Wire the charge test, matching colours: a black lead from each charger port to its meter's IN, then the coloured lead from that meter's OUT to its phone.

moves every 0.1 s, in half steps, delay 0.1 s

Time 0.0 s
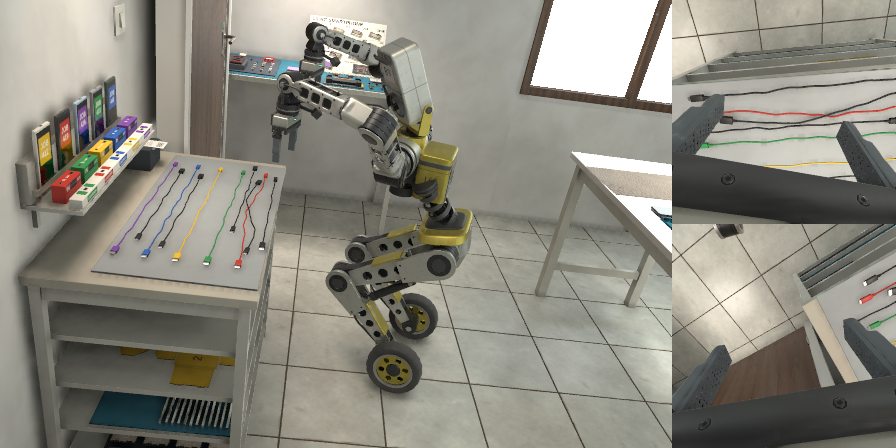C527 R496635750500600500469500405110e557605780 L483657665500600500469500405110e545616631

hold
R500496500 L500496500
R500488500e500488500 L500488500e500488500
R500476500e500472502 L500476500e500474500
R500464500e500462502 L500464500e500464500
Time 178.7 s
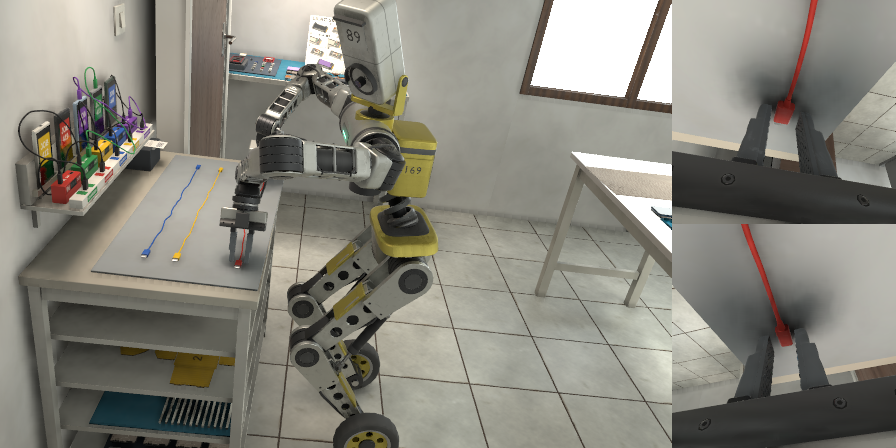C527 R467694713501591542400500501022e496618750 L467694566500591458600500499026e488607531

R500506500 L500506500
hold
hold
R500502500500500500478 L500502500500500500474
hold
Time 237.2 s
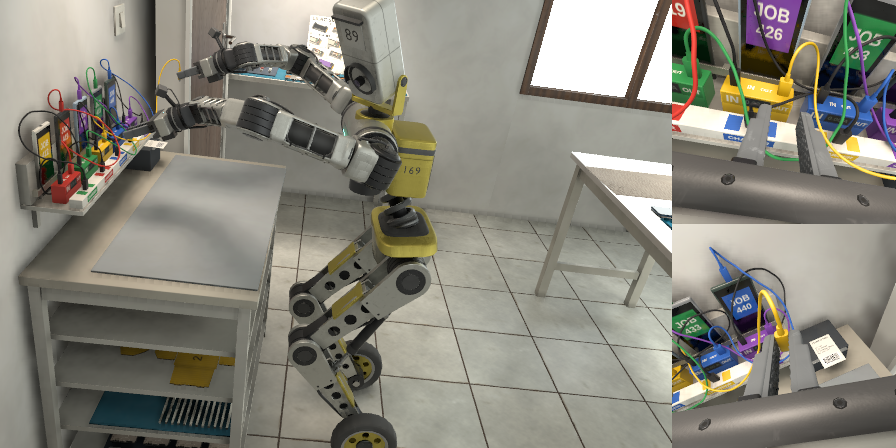C527 R401610688414542529532500595012e484599734 L385641626409542502502500600026e474599565

R509468553502538500500 L576506461500510498500e526478425
R503472550502538500500 L558508435500510498500e532488411
R489482542500536500500 L542506414500510500500e542494402
R477494534500536502500 L536508404500510500500e551502396
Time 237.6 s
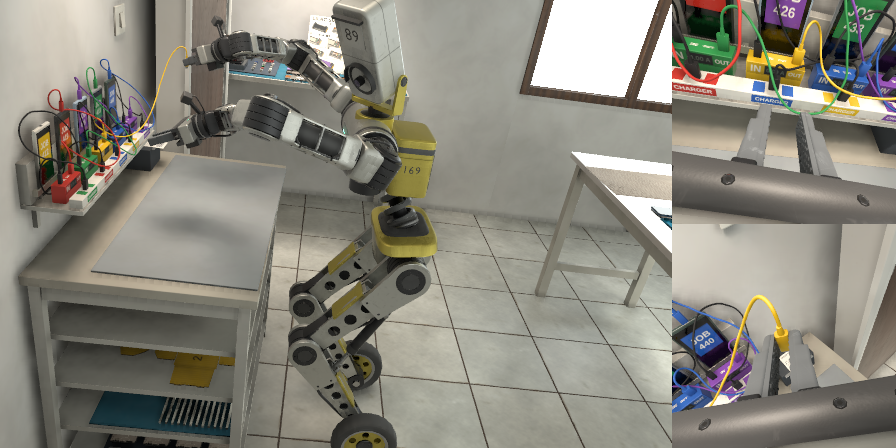C527 R403604700426543552557500582012e482595729 L400642615410542508509500600026e481595546

R471502523502530500500 L534506401500510498500e559508397
R474504515500522500500 L531508399500510498500e568512401
R485502509500512502500 L532506401500510500500
R492502503 L534506403500510500500e585540406
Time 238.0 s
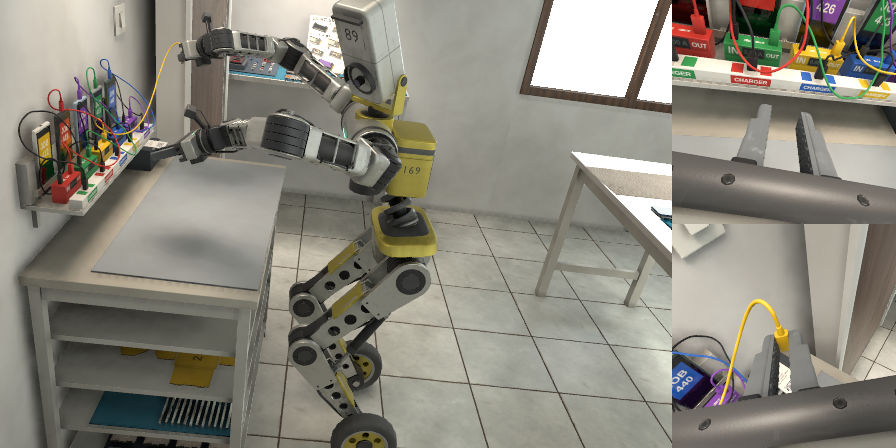C527 R397604705438542566573500568012e477595722 L408643593411542515517500599026e496598524

R498500500500500500500 L534504401500510500500e591560413
L533506399500510500500
L532506403500508500500e596546443
L530504414500508500500
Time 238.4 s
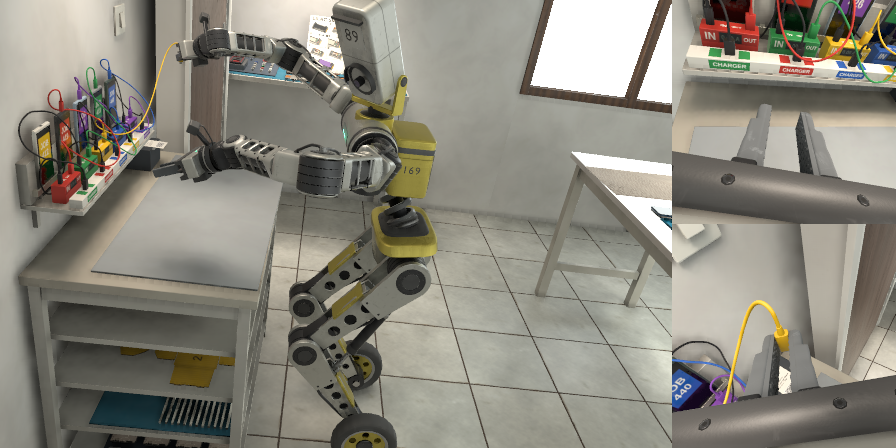C527 R397604705438542567573500568012e477595722 L416644571412542522525500597026e517610507

L521504433500506500500
L513502457500504500500
L507502481
hold
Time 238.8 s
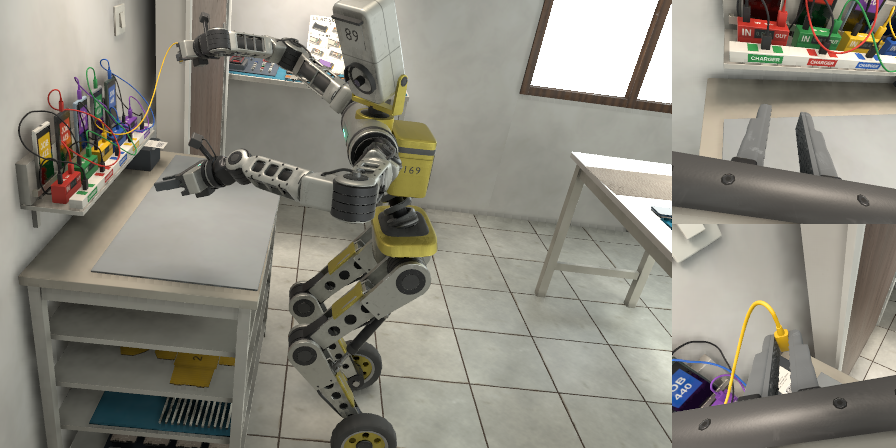C527 R397604705438542567573500568012e477595722 L420645559413542526529499596026e527614504

hold
hold
B500500502
B500500510
